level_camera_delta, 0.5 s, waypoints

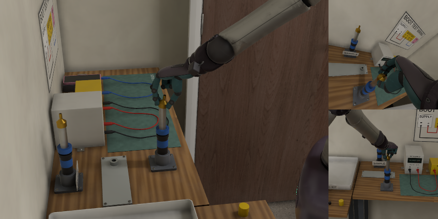R 0 558 1072, -22 97 2, -88 -21 43, 18, tips 15 27 124, 25 59 125, 6 61 125, -10 43 56, -22 42 51. Camera 779, 0 48 88, 100 -1 0

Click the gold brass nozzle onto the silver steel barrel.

R497501502492501484486t503528490i496486494m500487494r500499500l501499501
